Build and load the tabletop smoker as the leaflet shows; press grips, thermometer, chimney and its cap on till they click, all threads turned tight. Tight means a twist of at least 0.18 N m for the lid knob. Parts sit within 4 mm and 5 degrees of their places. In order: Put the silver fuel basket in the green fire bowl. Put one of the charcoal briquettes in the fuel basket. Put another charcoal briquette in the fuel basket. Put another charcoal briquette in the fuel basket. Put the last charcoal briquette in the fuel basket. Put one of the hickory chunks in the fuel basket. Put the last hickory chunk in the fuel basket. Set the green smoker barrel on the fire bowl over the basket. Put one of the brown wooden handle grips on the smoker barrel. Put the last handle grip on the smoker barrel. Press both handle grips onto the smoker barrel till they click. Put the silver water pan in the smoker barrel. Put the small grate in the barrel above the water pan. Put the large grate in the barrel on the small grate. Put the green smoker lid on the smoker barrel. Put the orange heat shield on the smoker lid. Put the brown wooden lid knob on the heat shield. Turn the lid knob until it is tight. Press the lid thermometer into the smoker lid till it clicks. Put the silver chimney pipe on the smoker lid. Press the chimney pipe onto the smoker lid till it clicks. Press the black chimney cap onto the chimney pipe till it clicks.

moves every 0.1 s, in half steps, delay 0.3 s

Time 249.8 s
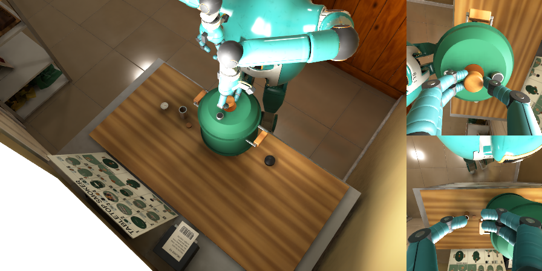C566 R495730434500600499579499439022t500480630i512518630m488519631e434671478 L509730385501600500436500423024t500521644i512481646m488479646e583675394

L497512501501592498500
L497512501501592498500
L497512501501594498500
L498512499501594498500
L500512500501592498500
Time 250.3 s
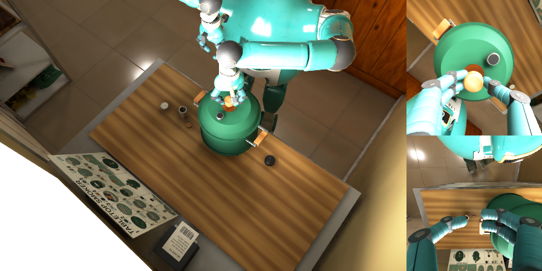C566 R495730434500600499579499439022t500480630i512518630m488519631e434671478 L508730385501600500400501496024t500521644i512481646m488479646e582681390

L500512500501592498500
L500512500501592498500
L500512500501592498500
L500512500501594498500
L500512500501594498500
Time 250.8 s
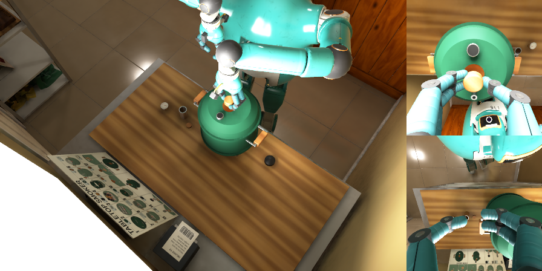C566 R495730434500600499579499439022t500480630i512518630m488519631e434671478 L508730386501600500432501573024t500521644i512481646m488479646e581686387

L500512500501592498500
L500512500501592498500
L501512498501592498500
L501512498501592498500
L501512498501594498500
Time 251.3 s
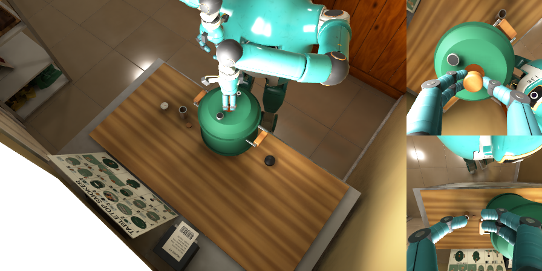C566 R495730434500600499579499439022t500480630i512518630m488519631e434671478 L508731386501600499509500600024t500521644i512481646m488479646e581691385

L501512498501594498500
L501512498501592498500
L501512498502588496500
L499512497501558498500
L499512497501524498500
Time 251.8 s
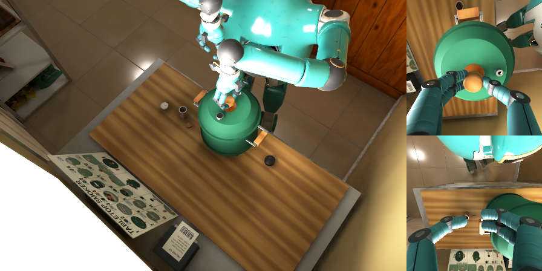C566 R495730434500600499579499439022t500480630i512518630m488519631e434671478 L509731387500600499581500558024t500521644i512481646m488479646e580696383

hold
hold
L499506497t500473488i500522491m500523491
L499508497t500489497i500509498m500509498e504494502
L499504497t500501500i500499500m500499500e505486504
L500498496502492501500t500502500i500498500m500498500e506478507
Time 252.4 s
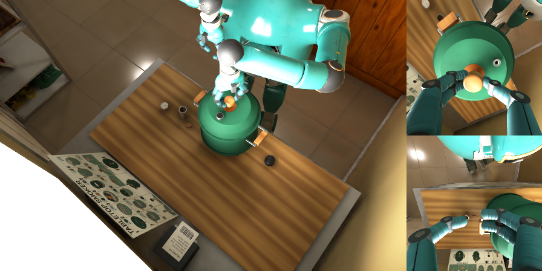C566 R495730434500600499579499439022t500480630i512518630m488519631e434671478 L509731387501600499596499527024t500521644i512481646m488479646e579698382

L500498496502454501500t500502500i500497500m500497500e508464512
L500500496500414500500t500503500i500496500m500496500
L501500498500396500500t500506500i500491500m500494500
L500500500499392502500t500508500m500495500e507478509
L500500500499390502500t500504500i500495500m500496500
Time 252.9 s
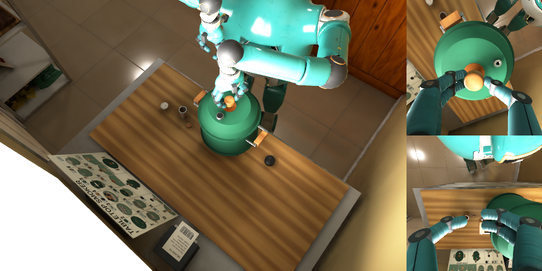C566 R495730434500600499579499439022t500480630i512518630m488519631e434671478 L509730386501600500591499541030t500525645i512478646m488477646e581692384

L499500502500390500500
L500504500500390500500e502478512
L498502499500390500500
L500500500499390502500
L500500500499392502500
